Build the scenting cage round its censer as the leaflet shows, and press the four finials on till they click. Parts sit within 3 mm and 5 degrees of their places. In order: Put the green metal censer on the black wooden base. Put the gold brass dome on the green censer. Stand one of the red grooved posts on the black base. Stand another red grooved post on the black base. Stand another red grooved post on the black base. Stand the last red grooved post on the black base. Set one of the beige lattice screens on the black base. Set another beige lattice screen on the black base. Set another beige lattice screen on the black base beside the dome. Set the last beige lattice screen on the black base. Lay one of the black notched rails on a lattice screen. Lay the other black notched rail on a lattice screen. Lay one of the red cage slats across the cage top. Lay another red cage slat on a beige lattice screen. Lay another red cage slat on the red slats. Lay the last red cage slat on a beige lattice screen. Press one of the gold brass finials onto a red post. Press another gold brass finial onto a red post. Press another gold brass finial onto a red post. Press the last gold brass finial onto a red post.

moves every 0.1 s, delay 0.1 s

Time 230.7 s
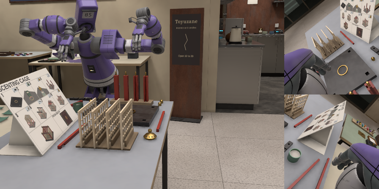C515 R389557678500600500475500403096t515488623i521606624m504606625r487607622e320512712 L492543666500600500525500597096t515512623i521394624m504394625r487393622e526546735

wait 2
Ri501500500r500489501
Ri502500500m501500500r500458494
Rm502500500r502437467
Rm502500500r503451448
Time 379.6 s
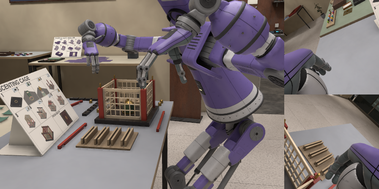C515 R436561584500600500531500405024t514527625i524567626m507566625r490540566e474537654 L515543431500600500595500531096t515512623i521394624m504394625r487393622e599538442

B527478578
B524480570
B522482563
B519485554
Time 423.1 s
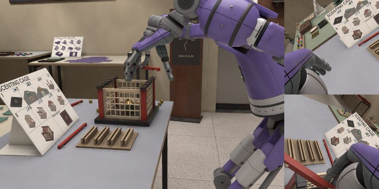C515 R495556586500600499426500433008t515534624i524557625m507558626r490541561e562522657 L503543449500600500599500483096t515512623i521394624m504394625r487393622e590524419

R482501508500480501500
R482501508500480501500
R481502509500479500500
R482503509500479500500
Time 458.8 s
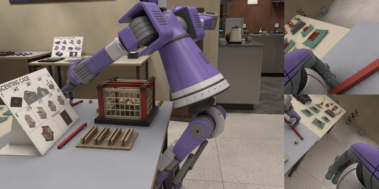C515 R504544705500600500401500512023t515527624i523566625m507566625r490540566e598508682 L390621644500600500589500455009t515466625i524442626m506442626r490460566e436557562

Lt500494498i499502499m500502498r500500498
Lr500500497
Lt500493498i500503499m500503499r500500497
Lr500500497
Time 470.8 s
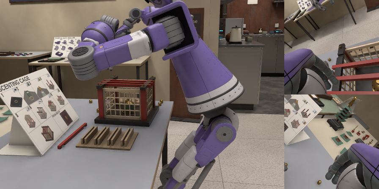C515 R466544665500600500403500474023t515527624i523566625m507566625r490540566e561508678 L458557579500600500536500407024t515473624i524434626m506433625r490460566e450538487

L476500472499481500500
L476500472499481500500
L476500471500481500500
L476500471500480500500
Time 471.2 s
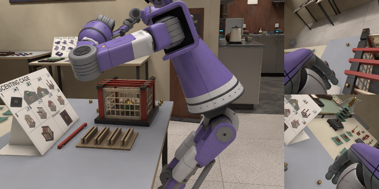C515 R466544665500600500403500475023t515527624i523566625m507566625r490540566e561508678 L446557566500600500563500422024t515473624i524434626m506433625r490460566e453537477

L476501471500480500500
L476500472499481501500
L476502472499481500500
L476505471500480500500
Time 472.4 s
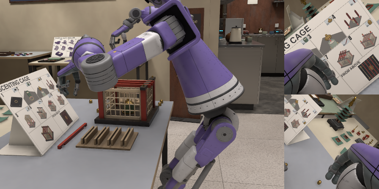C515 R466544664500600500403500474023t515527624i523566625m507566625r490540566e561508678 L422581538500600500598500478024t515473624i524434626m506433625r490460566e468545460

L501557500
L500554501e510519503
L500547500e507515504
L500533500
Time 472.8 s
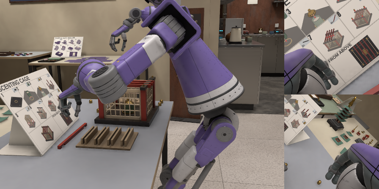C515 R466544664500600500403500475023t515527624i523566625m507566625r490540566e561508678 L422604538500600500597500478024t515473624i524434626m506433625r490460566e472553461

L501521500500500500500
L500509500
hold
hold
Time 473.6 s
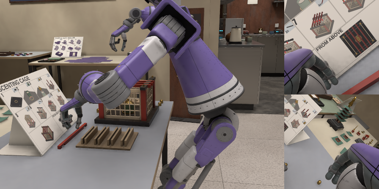C515 R466544665500600500403500475023t515527624i523566625m507566625r490540566e561508678 L422616538500600500597500478024t515473624i524434626m506433625r490460566e474557462

L501521500t500497500i500503500m500502500
L500514500t500495500i500506500m500505500
L500506500
L500501500t500496500i500506500m500505500
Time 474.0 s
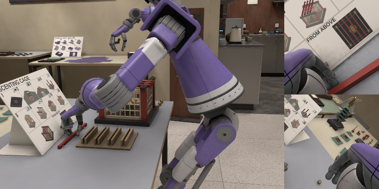C515 R466544665500600500403500475023t515527624i523566625m507566625r490540566e561508678 L422621538500600500597500478014t515468624i524439626m506438625r490460566e475559463

Lt500496500i500506500m500505500
Lt500496500i499506500m500505500
Lt500501500i499502499m500505500
Lm500505500
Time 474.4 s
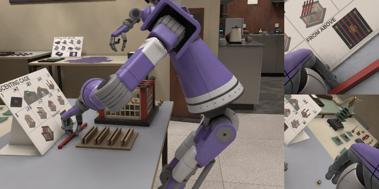C515 R466544665500600500403500475023t515527624i523566625m507566625r490540566e561508678 L422621538500600500597500478010t515468625i524443626m506443626r490460566e475559463

Lt500494498i500504499m500501499r500500499
Lt500492498i500505499r500500497
hold
L500499500t500494499i499504499r500500497
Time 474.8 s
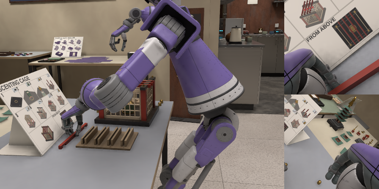C515 R466544665500600500403500475023t515527624i523566625m507566625r490540566e561508678 L422621538500600500597500478008t515467624i524444626m506443625r490460563e475559463

L500490500r500499498
L500478500r500499498
L499464500e493484494
L500455500e491480494
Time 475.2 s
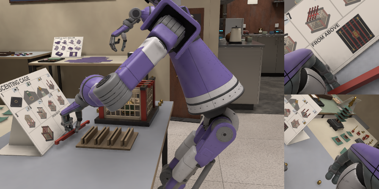C515 R466544665500600500403500475023t515527624i523566625m507566625r490540566e561508678 L422610538500600500598500478008t514467625i524444626m506442625r490459561e474556462

L500449500e490479494
L500448500t502494498m500502499
L500446501
L500447501
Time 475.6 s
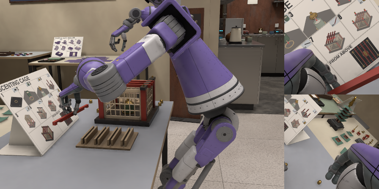C515 R466544664500600500403500474023t515527624i523566625m507566625r490540566e561508678 L422592538500600500598500478008t515467624i524444626m506442625r490459561e470548460

L501446502500501500500
L503448504500503499500e486478503
L507449511500506499500e483478508
L513454518499510500500
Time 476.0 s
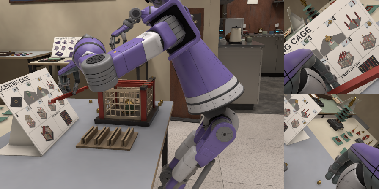C515 R466544664500600500403500475023t515527624i523566625m507566625r490540566e561508678 L424568541500600500596500472008t515467624i524444626m506442625r490459561e464540461

L519462526500515500500
L524472532500518500500
L525482534500520499500
L526490535500520499500
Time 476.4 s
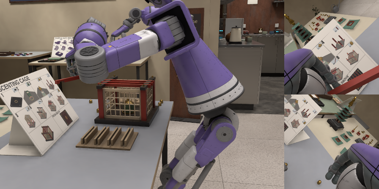C515 R466544664500600500403500475023t515527624i523566625m507566625r490540566e561508678 L433558552500600500588500452008t515467624i524444626m506442625r490459561e457536469

L526496535500520500500
L527499536500520500500
L526500536500520500500e488501524
L525500535501520500500e489500524
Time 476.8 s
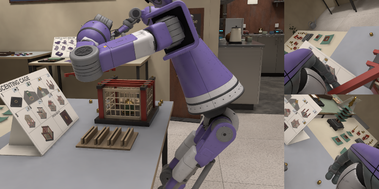C515 R466544665500600500403500475023t515527624i523566625m507566625r490540566e561508678 L444557566500600499571500429008t515467624i524444626m506442625r490459561e452537479

L526500535501521499500
L526501534500520499500
L526500535500520500500
L526500535500520500500
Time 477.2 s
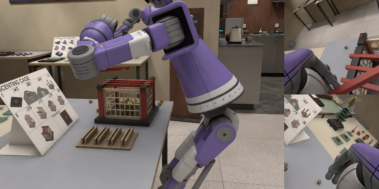C515 R466544664500600500403500475023t515527624i523566625m507566625r490540566e561508678 L455557580500600499547500412008t515467624i524444626m506442625r490459561e448537491

L525500534501520500500
L525500534501519500500
L526500535501520500500
L526500535500520500500
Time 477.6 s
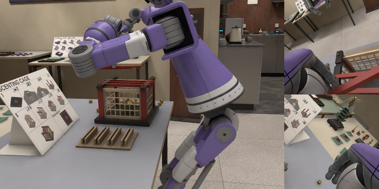C515 R466544664500600500403500475023t515527624i523566625m507566625r490540566e561508678 L467557596500600500517500401008t515467624i524444626m506442625r490459561e447538505

L526500535500520499500
L526501535500520500500
L526506535501520500500
L525513533501519500500
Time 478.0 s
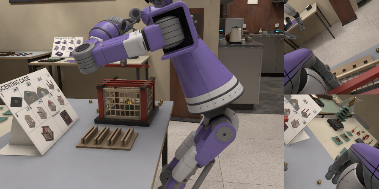C515 R466544665500600500403500475023t515527624i523566625m507566625r490540566e561508678 L479559610500600500488500401008t515467624i524444626m506442625r490459561e447538521

L520525526501515499500
L514534518501510500500
L507534509501505500500
L503526504501502500500
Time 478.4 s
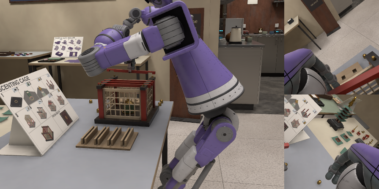C515 R466544665500600500403500474023t515527624i523566625m507566625r490540566e561508678 L484570616500600500476500403008t515467624i524444626m506442625r490459561e451544527

L500514500
L500506500
hold
L500500500
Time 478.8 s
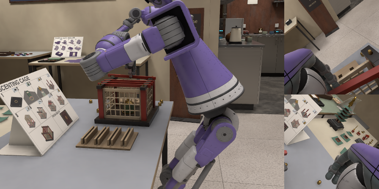C515 R466544665500600500403500475023t515527624i523566625m507566625r490540566e561508678 L484574616500600501475501403008t515467624i524444626m506442625r490459561e452547526

hold
L499500499500499499500
L499500499501497499500
L499501499501496498500
L500501499501495498500
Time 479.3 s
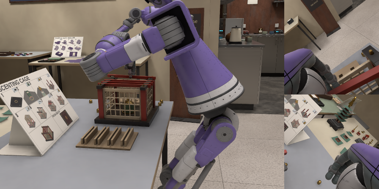C515 R466544665500600500403500475023t515527624i523566625m507566625r490540566e561508678 L484574616502600502479502402008t515467624i524444626m506442625r490459561e452548525

L499501499501496498500
L499500500501497499500e499499497
L499500500500498500500
L500500500500499500500
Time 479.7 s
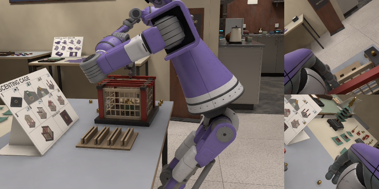C515 R466544665500600500403500475023t515527624i523566625m507566625r490540566e561508678 L483574616503600502484503401008t515467624i524444626m506442625r490459561e452548524

hold
hold
L500501500500500499500
L500502500
L500504500501500499500
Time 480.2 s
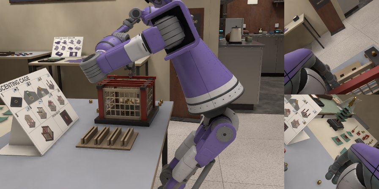C515 R466544665500600500403500475023t515527624i523566625m507566625r490540566e561508678 L484574616504600503484503401008t515467624i524444626m506442625r490459561e452548524

L500506499
L501508499
L501507500
L500505501
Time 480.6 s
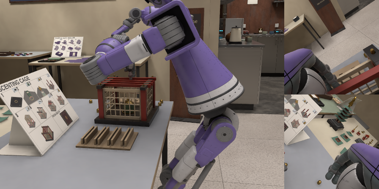C515 R466544664500600500403500474023t515527624i523566625m507566625r490540566e561508678 L484577616505600504484504401008t515467624i524444626m506442625r490459561e453550523

hold
L500502500
hold
L500501500
L500497500
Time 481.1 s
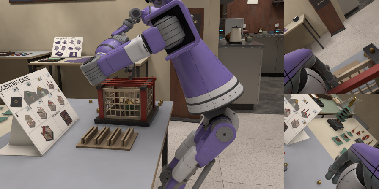C515 R466544664500600500403500474023t515527624i523566625m507566625r490540566e561508678 L484577616505600504484504401008t515467624i524444626m506442625r490459561e453550523

L500492500
L500491500501499500500
L500494500502499501500
L500498500503500502500
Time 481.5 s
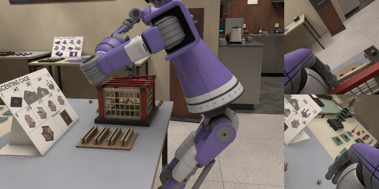C515 R466544665500600500403500475023t515527624i523566625m507566625r490540566e561508678 L484574616504600505484505401008t515467624i524444626m506442625r490459561e452549523

L500500500503500502500
hold
hold
hold
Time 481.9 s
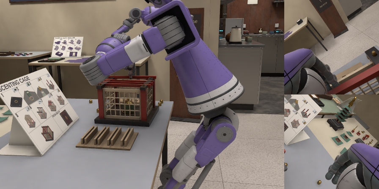C515 R466544665500600500403500475023t515527624i523566625m507566625r490540566e561508678 L484574616502600507484508402008t515467624i524444626m506442625r490459561e452550522

hold
L500502500500500501500
L500504500
L501506500
L500507500
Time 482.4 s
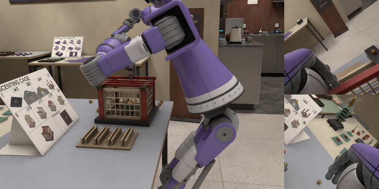C515 R466544665500600500403500475023t515527624i523566625m507566625r490540566e561508678 L484576616502600507484508402008t515467624i524444626m506442625r490459561e453551522

L500507500
L500505500
L500502500
hold
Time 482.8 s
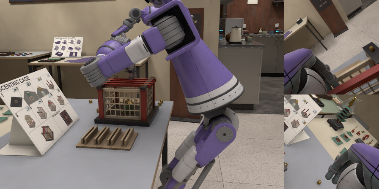C515 R466544664500600500403500475023t515527624i523566625m507566625r490540566e561508678 L484578616502600507484508402008t515467624i524444626m506442625r490459561e453552521

hold
Lt501497500i499502499m500501500
Lt499500500i500501500m500501500
Lt500501500i500499500m500499500
Lt500502500i500498500m500498500
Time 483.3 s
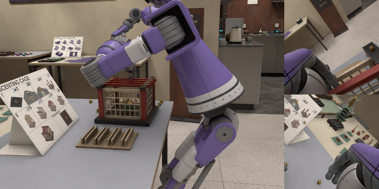C515 R466544665500600500403500475023t515527624i523566625m507566625r490540566e561508678 L484578616502600507484508402010t515468625i524444626m506442625r490459561e453552521

Lt500502500i500497500m500497500
Lt500503500i500497500m500497500
Lt500505500i500491500m500494500r500500502
Lt500503500r500501503
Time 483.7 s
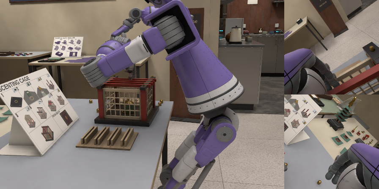C515 R466544665500600500403500475023t515527624i523566625m507566625r490540566e561508678 L484578616502600507484508402018t515472625i524439626m506437625r490459561e453552521

Li500495499r500501504
hold
Lr500500502
hold
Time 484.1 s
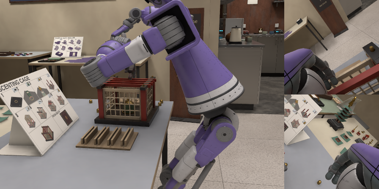C515 R466544665500600500403500475023t515527624i523566625m507566625r490540566e561508678 L484578616502600507484508402024t515473625i524434625m506434625r490460566e453552521

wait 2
R497505500t500496500i500504500m500504500 L500494500499500500500
R491513500 L500485500
R482525501500499500500 L500472500499500501500
R474535502500498500500 L500461500498500500500
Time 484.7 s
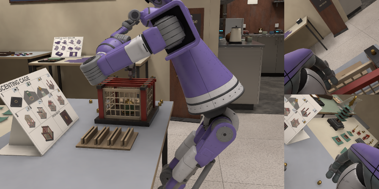C515 R462549665500600500403500474031t515524624i523569625m507570625r490540566e558509679 L484572616501600507484507401024t515473625i524434625m506434625r490460566e452548523

R470542501 L500453501498500500500
R467546501500499500500 L500449501498500500500
R466548501500498500500 L500448499498500501500
R466547501 L498450496497499501500
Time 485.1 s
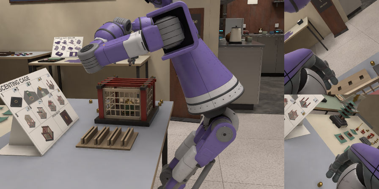C515 R447570666501600499404501471031t515524624i523570625m507570625r490540566e545516682 L484549616500600503484503401024t515473625i524434625m506434625r490460566e449536529

R466548501501498501500 L496450490497498500500e493463504
R467547502 L493455481498496500500
R466548501501498501500 L490463470499493500500
R466548501e463527490 L486473459499490500500
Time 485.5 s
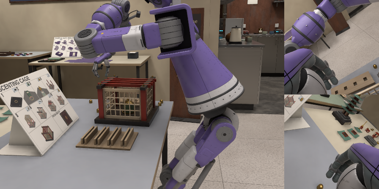C515 R434589666500600500405500468031t515524624i523570625m507570625r490540566e530527681 L480532607500600501492501400024t515473625i524434625m506434625r490460566e446523528

R466547501500498501500e462525487 L482485451499489500500e492483451
R466545502 L481496448499488500500e495487443
R471540501501499500500 L481504446499488500500
R479530501501499500500 L482506446499488499500
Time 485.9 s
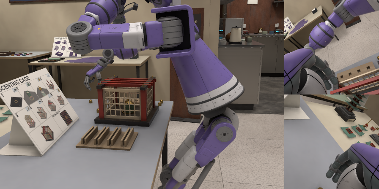C515 R423605667501600499406501467031t515524624i523570625m507570625r490540566e515538675 L473530588499600501507501400024t515473625i524434625m506434625r490460566e443519506

R487517501 L482507447499488499500
R494508501 L481507447499488500500
L481508447499488500500
L481507446499488500500
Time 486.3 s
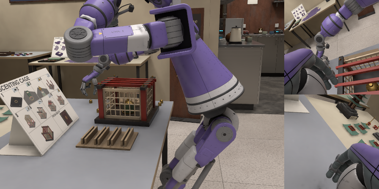C515 R419610667500600500406500466031t515524624i523570625m507570625r490540566e511541672 L464533564500600500525500403024t515473625i524434625m506434625r490460566e448524483

L482507447500488500500
L482507447500488500500
L482507448499488499500
L481507447499488499500e544505453
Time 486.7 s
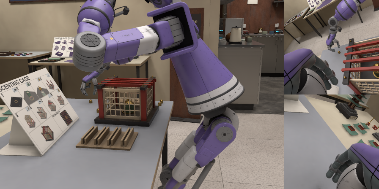C515 R419610667500600500406500466031t515524624i523570625m507570625r490540566e511541672 L456536543500600500541500409024t515473625i524434625m506434625r490460566e462527459

L481507447499488500500e549500455
L481507446499487500500
L482506446499487500500
L483506448500488500500
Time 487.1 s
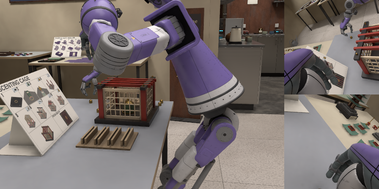C515 R419610667500600500406500466031t515524624i523570625m507570625r490540566e511541673 L449538524500600500555500416024t515473625i524434625m506434625r490460566e483524441

L481507447500488500500
L482507448500488500500
L482507448499488501500
L481506447499488501500
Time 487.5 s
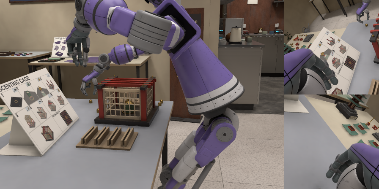C515 R419610668500600500406500466031t515524624i523570625m507570625r490540566e511541673 L440542500500600500570500428024t515473625i524434625m506434625r490460566e507507432

L482506448500488500500
L483506450500488500500e519487501
L485506457500490500500
L488504467499492500500
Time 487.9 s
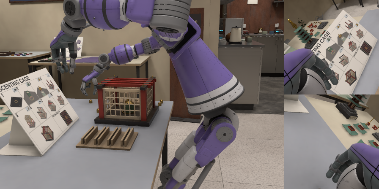C515 R419609667500600500406500466031t515524624i523570625m507570625r490540566e511540673 L432544481500600501580500440024t515473625i524434625m506434625r490460566e517500432

L493503480499495500500
hold
hold
hold
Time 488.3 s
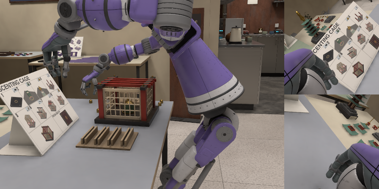C515 R419610668500600500406500466031t515524624i523570625m507570625r490540566e511541672 L431544477500600500582500442024t515473625i524434625m506434625r490460566e517499432

hold
R500509500
R500519500
R500525500
R499522500t500503500i500499500m500497500
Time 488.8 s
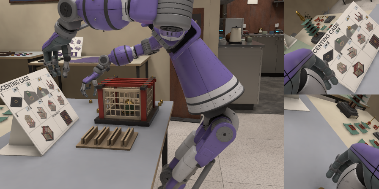C515 R419614668500600500406500466031t515524624i523570625m507570625r490540566e510544671 L431544477500600500582500442024t515473625i524434625m506434625r490460566e517499432

R500514500t500505500i500497500m500495500
R500506500t500505500i500497500m500495500
Rt500504500i500497500m500495500
Rt500504500i500497500m500495500
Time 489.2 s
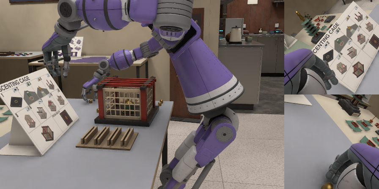C515 R419619668500600500406500466022t515529624i523567625m507564625r490540566e509546670 L431544478500600500582500442024t515473625i524434625m506434625r490460566e517499432

Ri500497500m500495500
Rt500503500i500496500m500494500
Rt500499500m500499499
Ri500496500m499500499
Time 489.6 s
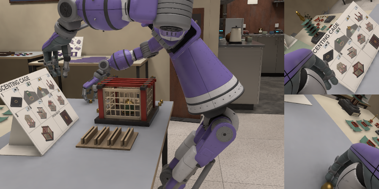C515 R419619668500600500406500466016t515531624i523563625m507560626r490540566e509546670 L431544478500600500582500442024t515473625i524434625m506434625r490460566e517499432

Ri500496500
Ri500496500
R500499500t500501500i500501500
R500491500t500506498i500499499m500498499r500500499
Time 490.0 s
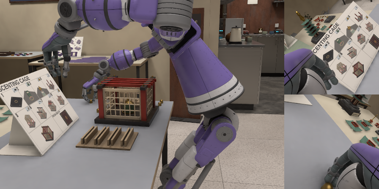C515 R419619668500600500406500466016t515529624i524559625m506560625r490540566e509546670 L431544478500600500582500442024t515473625i524434625m506434625r490460566e517499432

R501481499r500500497
R503471498500499500500t500505499
R505466495500498500500t500504500i500498500m500498500r500500497
R509464493500497500500t500500502i500498501m500497501r500500503
